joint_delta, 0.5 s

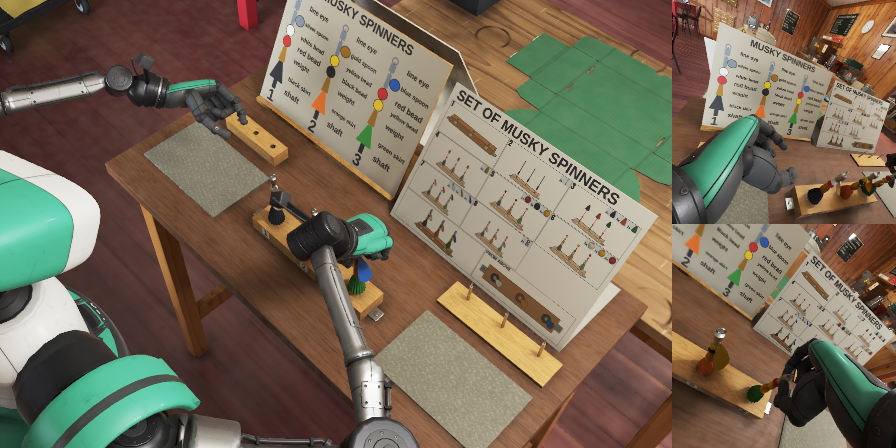R joints 70 44 -72 113 -142 79 -114, 524 -105 138, 7 1 -100, 100 0 7, 0, tips 18 37 105, 19 56 106, 6 45 63, -10 43 56, -22 42 51. L joints 35 74 -41 99 123 -28 17, 541 255 179, 11 -86 -50, -99 -13 -1, 17, tips 15 -24 124, 15 -70 125, 6 -43 74, -10 -40 66, -21 -39 60. Torso joints 312. Base. Camera -10 -590 1181, 42 43 -80, 72 -69 1

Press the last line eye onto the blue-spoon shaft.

R502501501501505504498502t500497500i500503500m500500500r500500500l501499501 L501500500500500500500500t500499500i500500500m500500499r500499499l500500500 B500500500
